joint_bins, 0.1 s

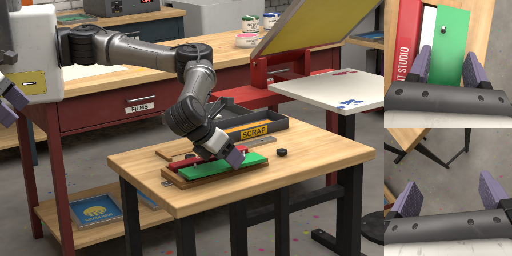R joints 78 20 -62 103 -92 76 3, 492 57 198, 5 63 -77, 98 -19 -9, 94. L joints 82 55 -90 74 -126 109 127, 553 550 46, -23 63 -74, 94 34 0, 53. Torso joints 257. Camera 1976 240 608, -94 15 -32, 17 98 -6

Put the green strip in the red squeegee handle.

128 128 128 128 128 128 128 255 128 127 127 128 126 129 129 112 128
